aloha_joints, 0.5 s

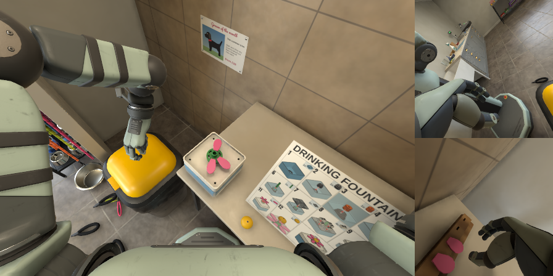R joints 130 42 -46 91 23 -21 73, 189 -681 124, 1 1 -100, -77 -64 -1, 34, tips 12 16 105, 20 62 105, 6 62 105, -8 33 55. L joints 131 9 33 98 68 -66 134, 388 199 230, 1 0 -100, 96 -28 1, 34, tips 12 -16 105, 20 -63 105, 6 -63 105, -9 -34 55. Torso joints 782. Base. Head 0 57. Camera 123 -2 701, 54 0 -84, 0 -100 0
[2.291, 0.152, 0.579, 1.715, 1.188, -1.146, 2.337, 0.42, 0.012, -0.016, 0.105, 0.020, -0.063, 0.105, 0.006, -0.063, 0.105, -0.009, -0.034, 0.055, 2.267, 0.741, -0.796, 1.593, 0.408, -0.371, 1.274, 0.42, 0.012, 0.016, 0.105, 0.020, 0.062, 0.105, 0.006, 0.062, 0.105, -0.008, 0.033, 0.055, 0.782, 0.000, 0.000, 0.000, 0.000, 0.998]

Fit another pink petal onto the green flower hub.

[2.292, 0.153, 0.578, 1.716, 1.188, -1.145, 2.337, 0.42, 0.012, -0.016, 0.105, 0.020, -0.063, 0.105, 0.006, -0.062, 0.105, -0.009, -0.034, 0.055, 2.035, 0.859, -0.611, 1.459, 0.419, -0.334, 1.339, 0.42, 0.012, 0.016, 0.105, 0.020, 0.063, 0.105, 0.005, 0.062, 0.105, -0.008, 0.034, 0.055, 0.782, 0.000, 0.000, 0.000, -0.003, 0.997]
